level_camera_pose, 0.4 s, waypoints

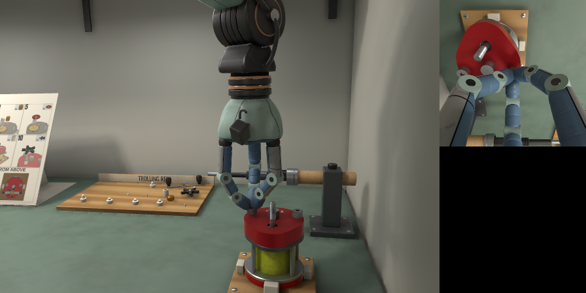R 43 184 511, 1 100 0, -74 1 68, 0, tips 0 -7 146, 9 4 146, -7 4 146. Base. Camera 309, 0 20 98, 100 3 0
R511546378501600500426501568000t500500500i500500500m500500500 B500500500

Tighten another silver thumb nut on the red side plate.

R510547378500600500504500600001t500511494i482491490m517491489
